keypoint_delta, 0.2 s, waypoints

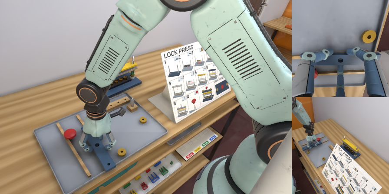R -113 586 429, 0 100 0, 9 0 -100, 44, tips 0 -29 146, 25 12 146, -29 17 147. Base. Camera 612, 6 64 77, 100 -9 0

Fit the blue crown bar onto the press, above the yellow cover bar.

R501466509501499486499499515t500503499i495499499m506496498 B500500500
